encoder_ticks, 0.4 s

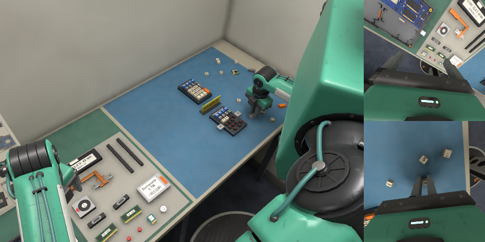R joints -32 3 27 116 12 -89 101, 202 -443 23, -5 -7 -100, -83 56 0, 15. L joints 46 49 -52 103 64 -97 42, 560 310 256, 0 0 -100, 0 -100 0, 110. Torso joints 870. Base. Camera 214 486 943, 21 -62 -76, -92 -39 6
1680,2085,2358,3369,2186,1035,3199,15,2568,2611,1457,3217,2776,944,2528,110,870,0,0,2048

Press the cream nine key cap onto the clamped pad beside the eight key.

1636,2158,2317,3448,2237,1008,3091,0,2568,2611,1457,3217,2775,944,2528,110,870,0,0,2048
